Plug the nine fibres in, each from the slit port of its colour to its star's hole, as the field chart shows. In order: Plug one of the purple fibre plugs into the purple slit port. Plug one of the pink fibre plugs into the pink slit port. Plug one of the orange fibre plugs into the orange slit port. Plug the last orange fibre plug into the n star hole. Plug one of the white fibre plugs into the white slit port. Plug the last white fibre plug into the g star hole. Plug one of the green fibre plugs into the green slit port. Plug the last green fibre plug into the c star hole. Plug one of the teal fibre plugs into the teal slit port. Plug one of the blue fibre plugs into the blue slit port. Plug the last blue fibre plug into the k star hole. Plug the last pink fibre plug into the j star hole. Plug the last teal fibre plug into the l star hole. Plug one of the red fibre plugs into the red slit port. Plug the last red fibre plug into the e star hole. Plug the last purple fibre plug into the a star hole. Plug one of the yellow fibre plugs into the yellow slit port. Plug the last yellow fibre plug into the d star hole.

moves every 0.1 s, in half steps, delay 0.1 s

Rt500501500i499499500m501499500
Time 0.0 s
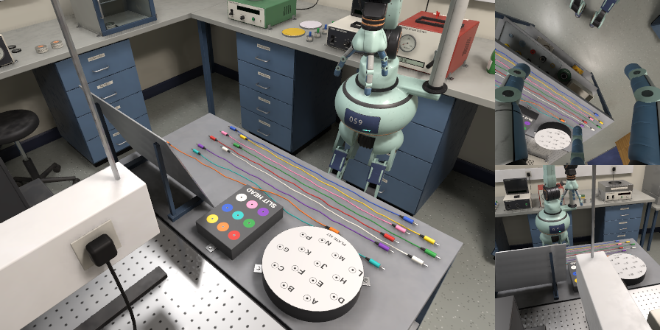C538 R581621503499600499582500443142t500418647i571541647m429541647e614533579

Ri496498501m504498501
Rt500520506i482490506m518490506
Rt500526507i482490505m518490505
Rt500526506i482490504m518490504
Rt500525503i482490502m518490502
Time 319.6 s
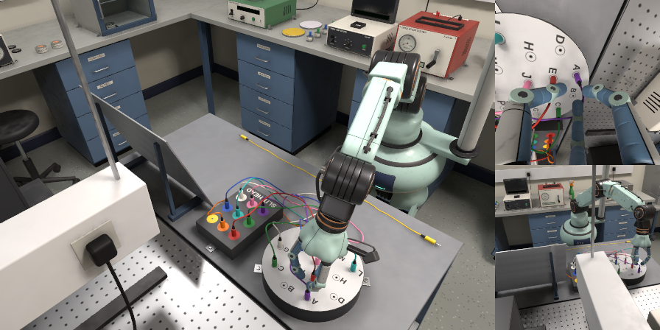C538 R525657363479597490421477444023t500474645i514509646m486509646e579586447

R499478619529470496500t500502501
R500494626533468494500
R499502624533468494500
R497506623534468495500
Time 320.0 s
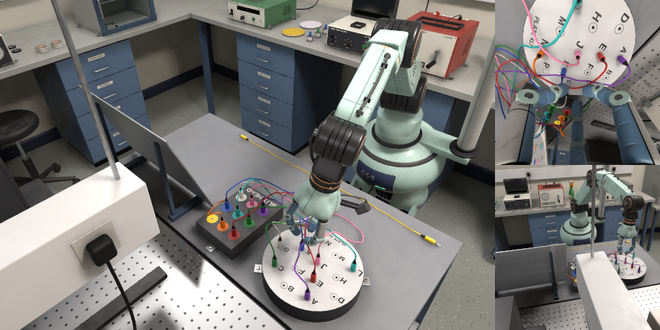C538 R525653389482598506435493424022t500477647i515509646m485508646e581574459

R497508626536466496500
R497508626538464495500
R495508627538462495500
R493510626538464495500
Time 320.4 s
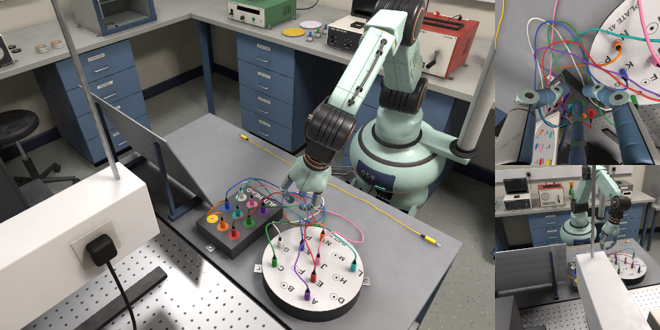C538 R524654417481595526457516411022t500477647i515509647m485508646e584566468

R489514624538464495500
R483516621538464495500
R477520622541462495500
R473522620539462496500
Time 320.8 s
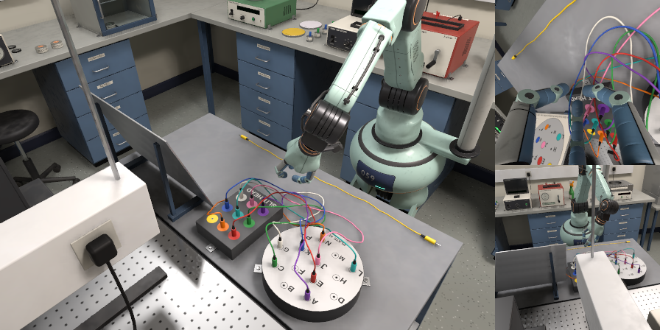C538 R521657444474586545482541411022t500477647i515509647m485508646e585562475

R471524620538462495500
R469524618536464496500
R468526619536464496500
R467528622536464496500
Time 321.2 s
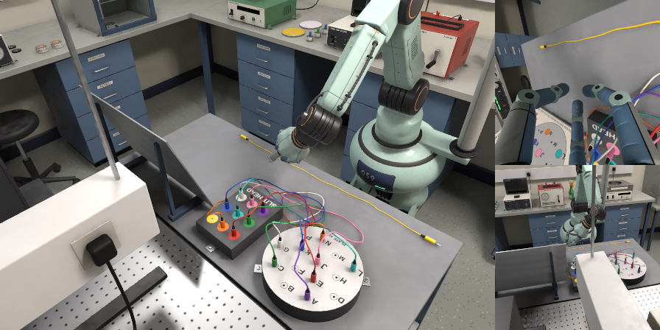C538 R514661470463573558507564424022t500477647i515509647m485508646e584560480

R468528619534466495500
R468528617532468497500
R468530612530470498500
R467536605528472497500
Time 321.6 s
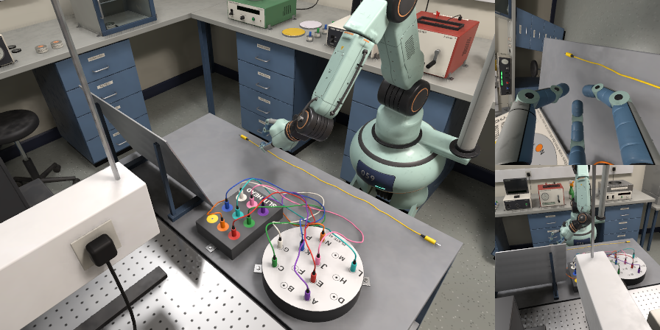C538 R506667496450559563526580446022t500477647i515509647m485508646e580560484

R469540584522478496500
R473540562516482498500
R478538541
R482534526504496499500
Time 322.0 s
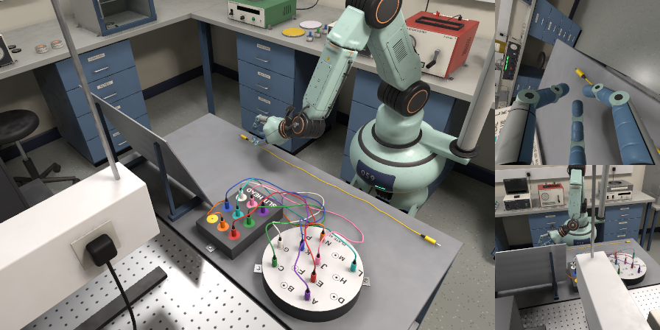C538 R499675512441551563534586463022t500477647i515509647m485508646e570565485

R489520513
R496506505500498500500
R500500500
hold
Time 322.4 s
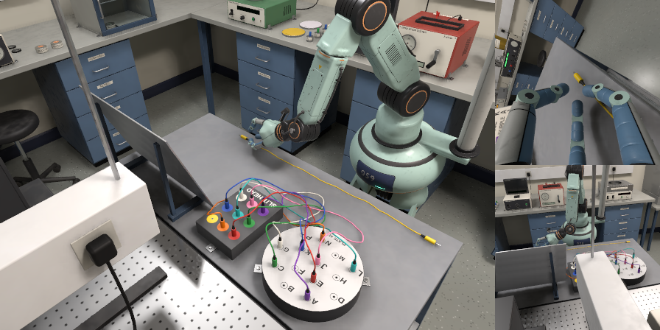C538 R497678515441550563535586464022t500477647i515509647m485508646e568567485

R498500501
R489502515
R479504530500498500500
R471508538
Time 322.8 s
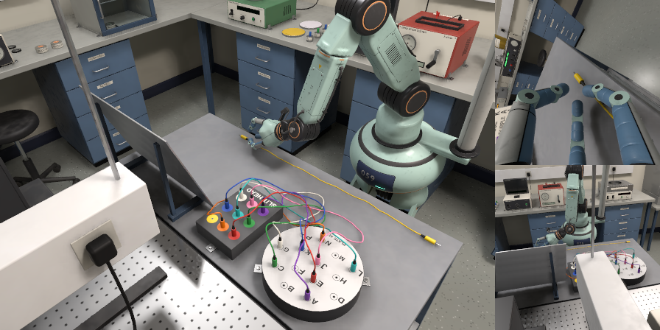C538 R496678517441550563535586464022t500477647i515509647m485508646e566567486

R471514538500496500500
R477520529
R486524518
R494524509
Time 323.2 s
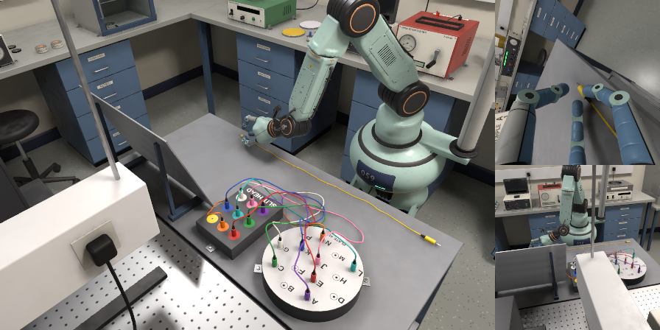C538 R490682524439550562536586465022t500477647i515509647m485508646e561571489

R498520504
hold
R498506501i501503501m500504501
Ri501506502m499508503
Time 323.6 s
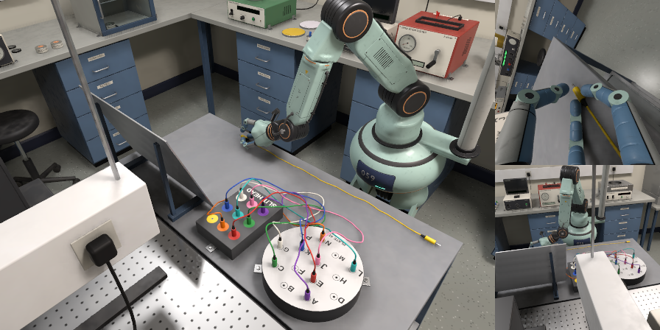C538 R490685524439550561536586464020t500477647i515506646m485505646e559572489

Ri501508502m499511503
Ri490500499m511502500
Ri483495491m517496491
hold
Ri488498493m513499493
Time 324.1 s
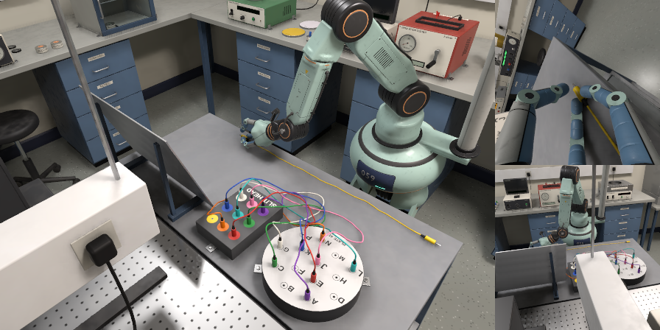C538 R490685525439550561536586464015t500477647i511504645m489504646e559572489

R500502500i489501495m511502495
hold
hold
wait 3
Ri484494490m516495490
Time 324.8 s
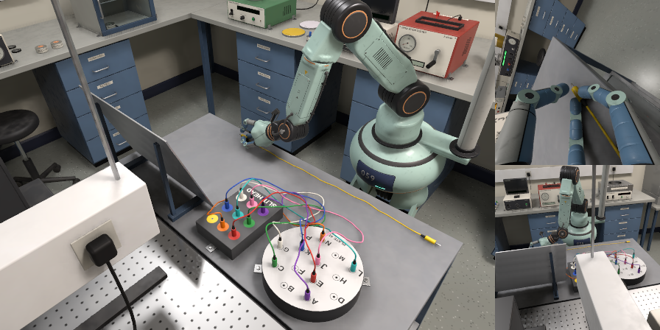C538 R490685525439550561536586464015t500477647i511503644m489503645e559573489

hold
hold
Ri485497492m516498492
Ri485499493
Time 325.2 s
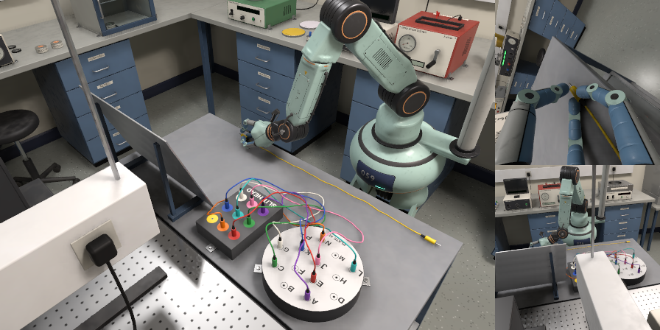C538 R490685525439550562536586465014t500477647i511501643m489500643e558573488

hold
hold
hold
hold
R504484495
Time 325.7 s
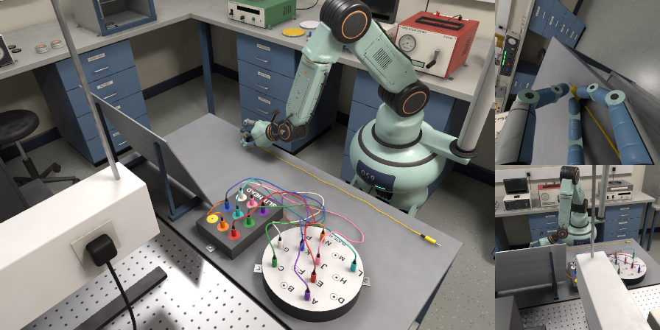C538 R490685525439550562536586465014t500477647i511501643m489500644e558573488

R507464490498502501500
R512444479490510507500
R513434466481518511500
R506436446472528516500
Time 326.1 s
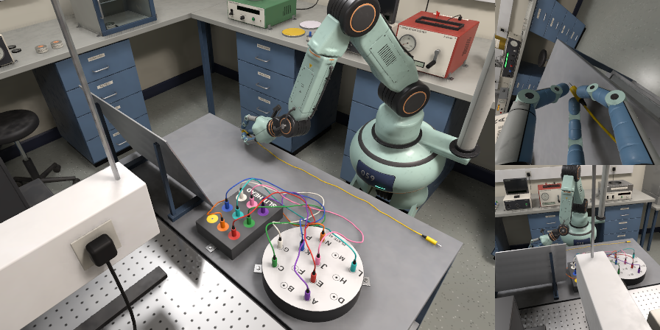C538 R492676521440551562531586459014t500477647i511501643m489500644e568565489

R497442428464534519500
R493456419462536520500
R489466417462538520500
R485476417462538520500
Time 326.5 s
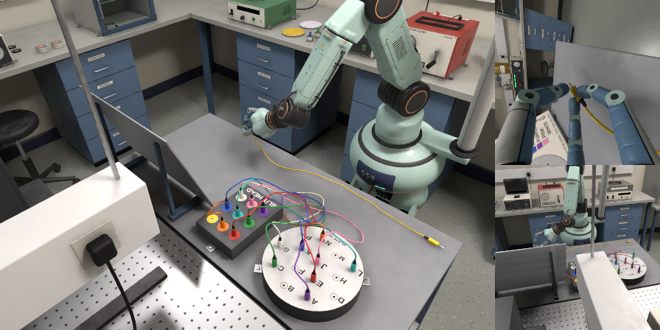C538 R492665506448560561506574433014t500477647i511501643m489500644e576561487

R484482420462536520500
R485484422462536520500
R485482422461536521500
R487484423461536521500
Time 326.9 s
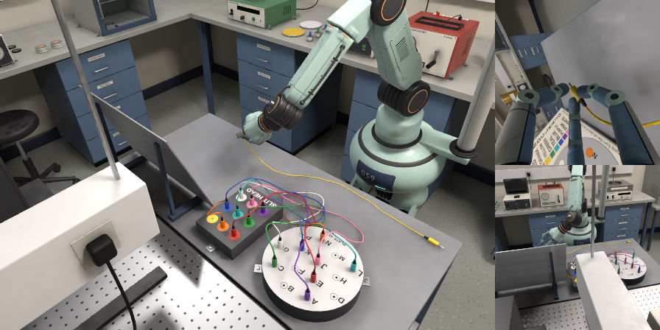C538 R489661488455569556475551418014t500477647i511501643m489500644e576562484

R486484426461536521500
R487484428462536520500
R486484426462536520500
R487484423461536521500
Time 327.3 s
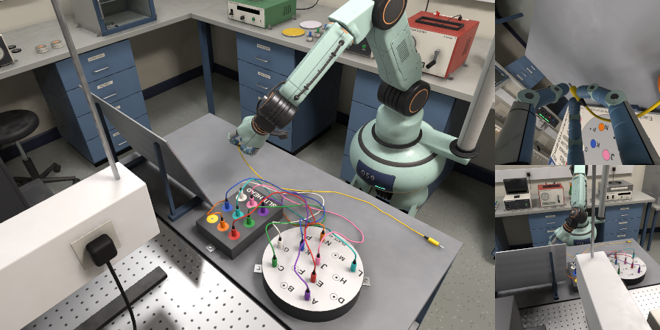C538 R486658471457577547446520418014t500477647i511501643m489500644e575564481

R486484426461536521500
R488484425461536521500
R488484425461536521500
R487484423461536521500
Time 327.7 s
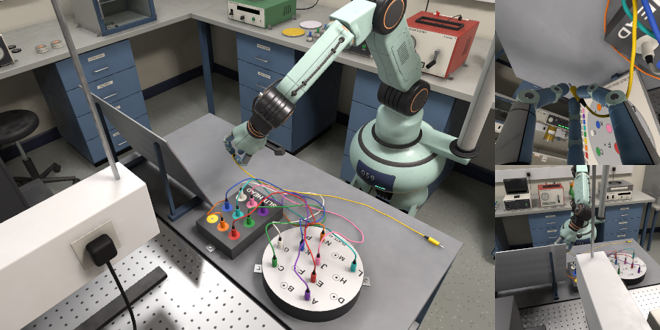C538 R483654455456583536425489435014t500477647i511501643m489500644e574566477

R487482423461536521500
R487484421461536521500
R487486418464536521500
R483490416464534521500
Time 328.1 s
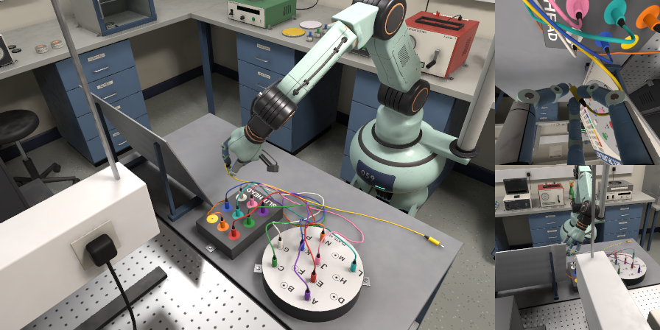C538 R480651438452584524415461464014t500477647i511501643m489501644e573569473

R480500414461534521500
R473522421461534521500
R466544436465532520500
R467556462475524513500
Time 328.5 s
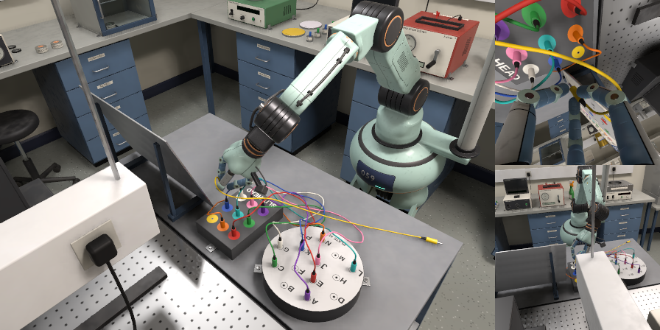C538 R475653420444582515418443500014t500477647i511501643m489501644e569576466

R476556488486512508500
R482544503494504505500
R486536505
R492518503
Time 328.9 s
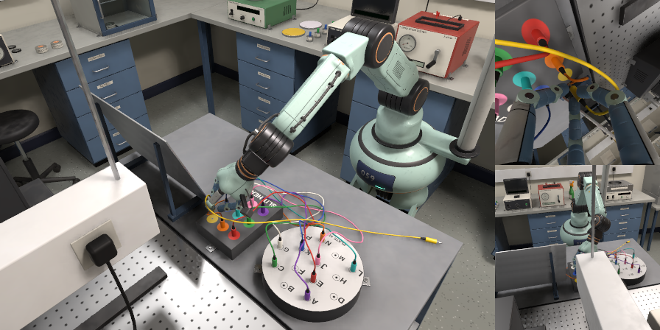C538 R470663417441580512421440513014t500477647i511501643m489500644e566581463

R498508501
R500500500
hold
R500500500
R503506498497500500500
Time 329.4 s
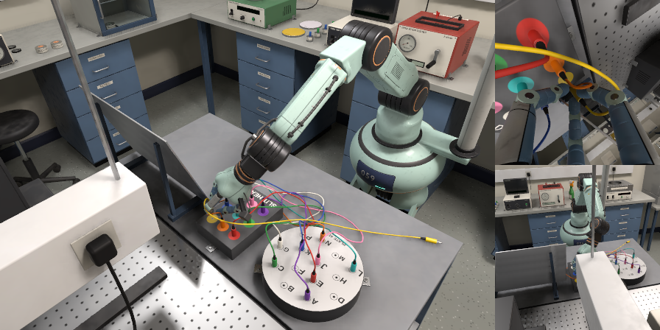C538 R469665417441580512421440513014t500477647i511501643m489500644e565581463

R505512496496500501500
R503512498496500501500
R501508502498500501500
R498506504
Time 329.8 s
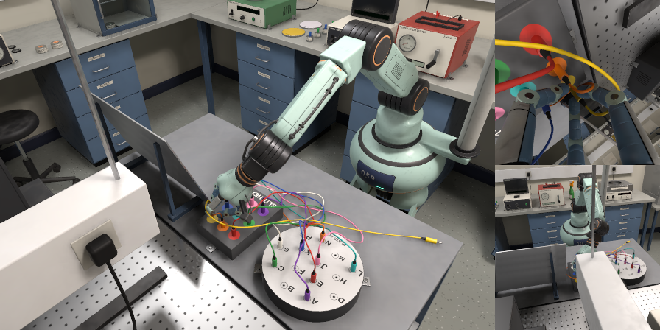C538 R470667416441580510421440515014t500477647i511501643m489500644e565581463

R495506504
R495506504
R498506504
R501506502
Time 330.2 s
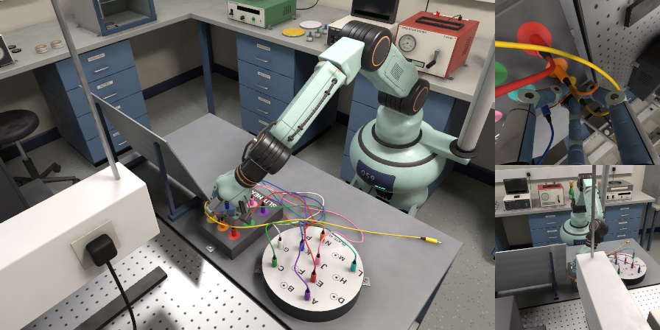C538 R469668417440580510422440514014t500477647i511501643m489500644e565582463

R502508499
R502512499
R502512499
R502510499
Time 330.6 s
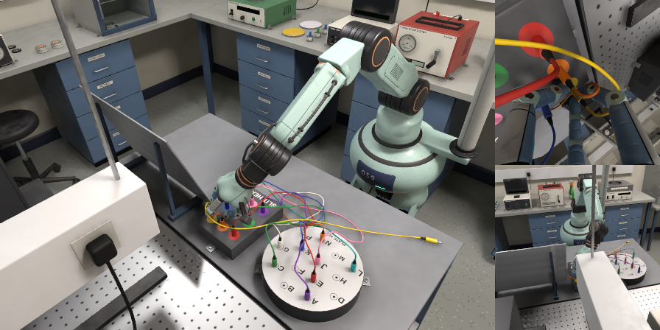C538 R470670417440580510422439514014t500477647i511502643m489501644e565582463

hold
hold
Ri503503499m498503499
Ri507504499m493504499
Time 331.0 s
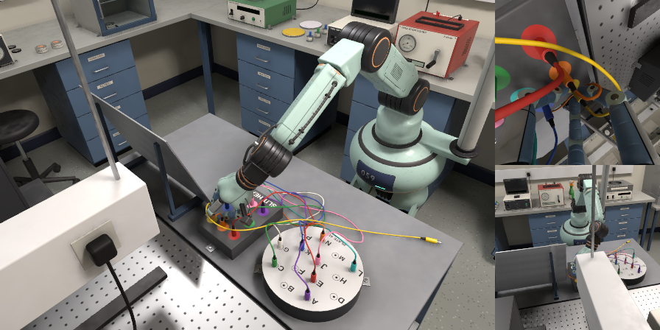C538 R470670417440579510422439514014t500477647i511502643m489501644e565582463

Ri507504499m493504499
Ri507504499m492503499
Ri508504499m491504499
Ri507504500m493504500
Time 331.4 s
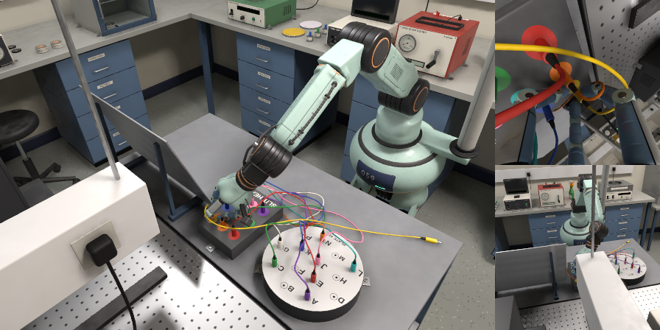C538 R470671417440580510422440514024t500478646i518506642m482505642e565582463

Rt500499500i505502501m496503501
Ri502501501m499501501
hold
Rt500498500
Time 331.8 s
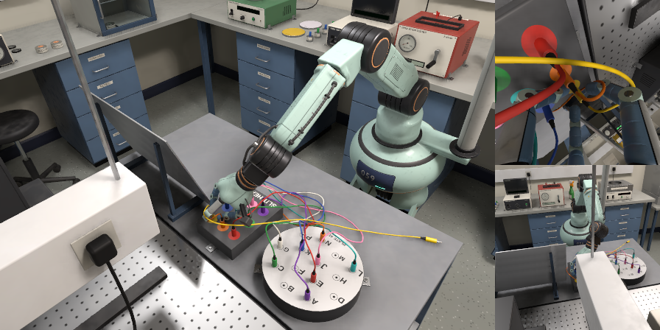C538 R470671417440580510422440514032t500478646i522509642m476509643e565582463

hold
Rt500498501
hold
Rt500499502
Rt500499502
hold
R496502501499500491500t500500499i501505505m500505504
R491498501497500475500
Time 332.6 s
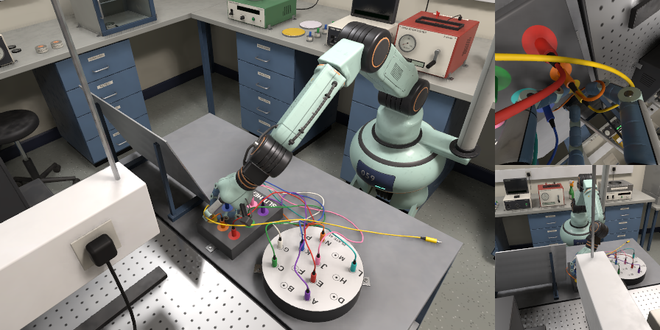C538 R470671417442581510420442515032t500478647i523510643m477509644e564583463

R487496502494500465500i500504503m501504503
R487496499494500460500i497499501m503500501
R492496499495500469500t500501500i498499500m502500500
R497498500497500482500t500506498i493496497m507496497
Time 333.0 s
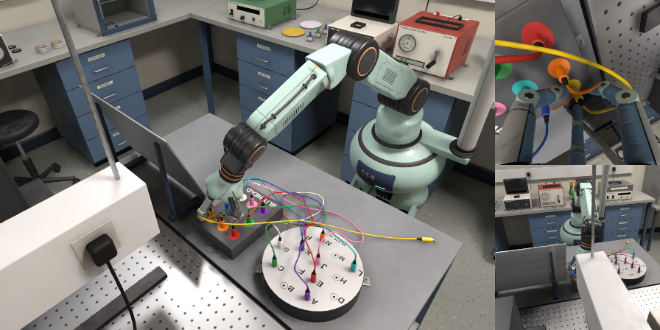C538 R468670417465593507408464516031t500478646i521511646m478513647e557589464

R500500500t500502500i497499499m503498499
R500500500500500500500t500505498i493496497m508495497
Rt500496501i503502502m499500501
Ri504503503m498501502
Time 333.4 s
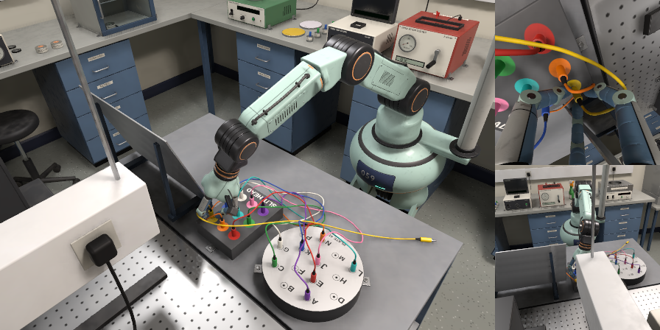C538 R468670417467594506407466516020t500482645i515508644m484509645e556590464

Ri506504503
Rt500498501i504503502m498501501
hold
hold
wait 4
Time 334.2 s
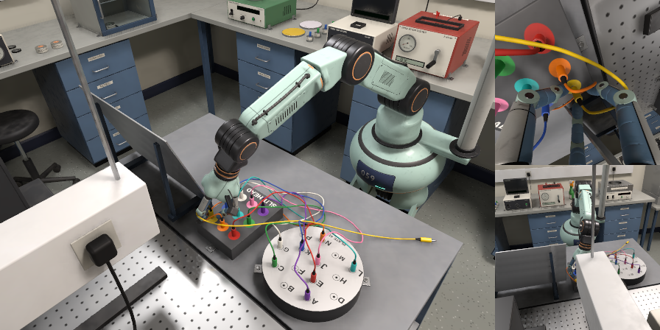C538 R468670417467594506407466516030t500477647i521512647m481511647e556590464

Rt500505500i495497500m504498500
Ri494497499
Rt500505500i494497499m504498500
Rt500505500i494497499m505497500
Rt500505500i495497500
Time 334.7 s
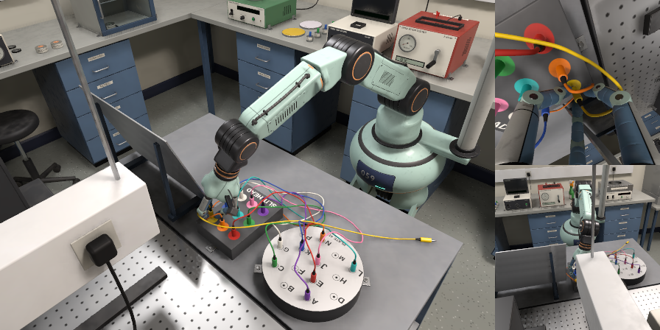C538 R468670417467594506407466516018t500483647i514508647m485509647e556590464

Rt500505500m505497500
Rt500505500i496497500m505497500
Rt500500499i495497500m505497500
Rt500501499i499499499m502499499
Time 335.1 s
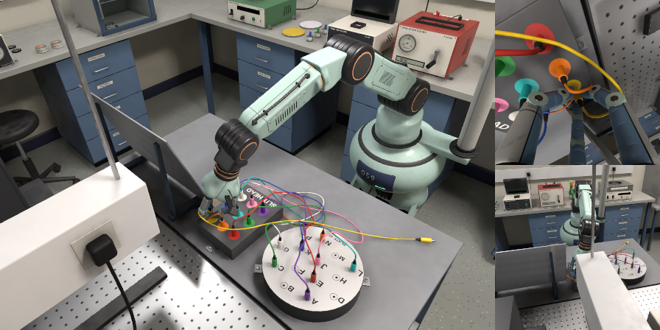C538 R468670417467594506407466517010t500487647i511506647m488507648e556590464

R498502501t500513494i485492491m515491491
Rt500523488i474485480m527485480
Rt500525485i471484477m529483476
Rt500521488i475486481m526485480
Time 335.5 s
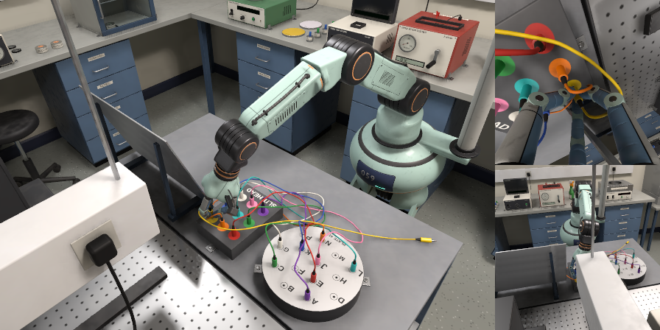C538 R468670417467594506407466517006t500489646i509505646m490506647e556590464

Rt500523486i472484478m529483477
Rt500525484i470483474m531482473
Rt500526483i469482473m532481472
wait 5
R498506501
R498512501
R498518501
